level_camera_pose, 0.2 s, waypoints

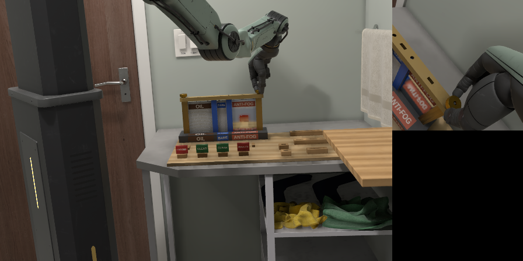R 216 246 1689, 1 100 0, -25 0 97, 11, tips 21 35 149, 21 76 150, 8 54 84, -13 50 75. Base. Camera 444, -2 23 97, 100 7 0
R554562672501600500475500597011t500500500i500500500m500500500r500500500 B500500500

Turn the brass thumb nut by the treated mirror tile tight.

R554562672501600500475500597017t498496500i502504500m500500499
